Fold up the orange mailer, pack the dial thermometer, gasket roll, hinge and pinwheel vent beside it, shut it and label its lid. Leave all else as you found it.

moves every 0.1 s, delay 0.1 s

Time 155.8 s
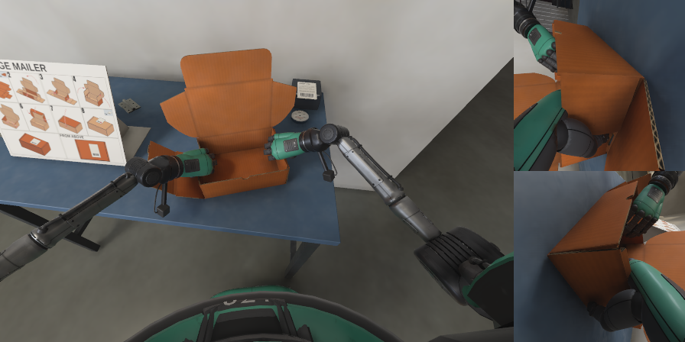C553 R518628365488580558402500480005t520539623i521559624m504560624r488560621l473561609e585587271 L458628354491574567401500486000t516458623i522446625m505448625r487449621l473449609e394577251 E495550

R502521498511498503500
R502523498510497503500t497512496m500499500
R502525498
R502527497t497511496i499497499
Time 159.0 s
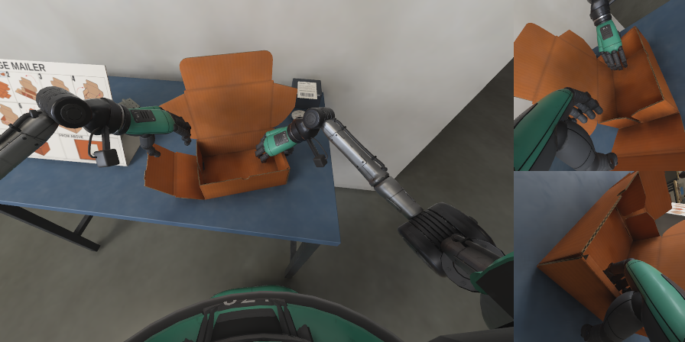C553 R516628363506592539402513482064t515507624i521586625m504587625r487587622l473589609e579583280 L443592342495597523417508444064t515492624i521414625m504414625r487414622l473413609e384563250 E495550

R501510499i500501500 L480489495498491497500
R501511499 L490495498499495499500
R502510500 L497499500
Ri502503501
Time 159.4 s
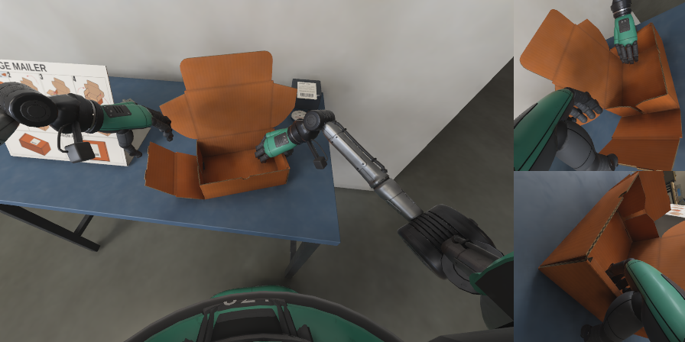C553 R516629363504592539402512482064t515507624i519585625m504587625r487587622l472590609e579584280 L436588340496598520424511435065t515493624i521414625m504414625r487413622l473411609e379557244 E495550

hold
Ri503504501 L498502501
L487505499501500499500
Ri504505500 L474509497502499498500
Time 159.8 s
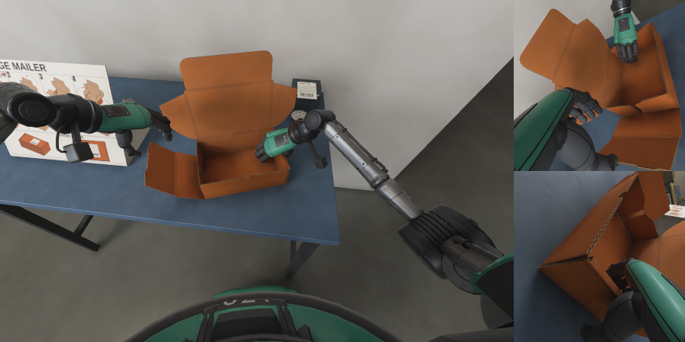C553 R516629363503592539402511482064t515507624i519585625m504587625r487587622l472589609e579584280 L435588340496598520424511436065t515493624i521413625m504414625r487413622l473411609e379557244 E495550

L462514494502498497500e486470473
L454517492502498496500e486461472
Ri504505501 L452520491503498495500
L457526492503498496500
